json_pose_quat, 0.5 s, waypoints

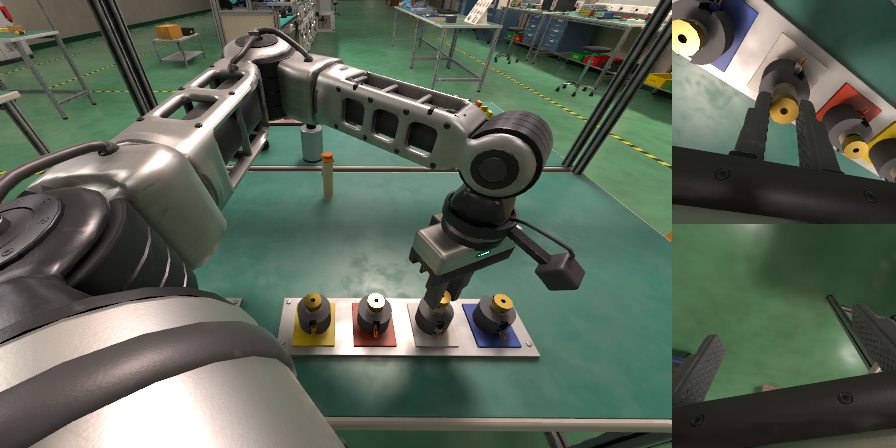R 250 -420 282, 0 1 -100, 20 98 1, 110. L 349 130 82, 0 0 -100, -95 32 0, 23. Base. Head 49 41. Camera 96 63 402, 50 56 -66, 75 -66 0
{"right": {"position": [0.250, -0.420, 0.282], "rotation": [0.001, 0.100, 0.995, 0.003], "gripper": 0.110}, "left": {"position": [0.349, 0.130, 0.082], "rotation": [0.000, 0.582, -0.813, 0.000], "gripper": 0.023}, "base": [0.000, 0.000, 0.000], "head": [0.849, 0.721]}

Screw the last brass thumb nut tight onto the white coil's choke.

{"left": {"position": [0.350, 0.131, 0.072], "gripper": 0.013}}
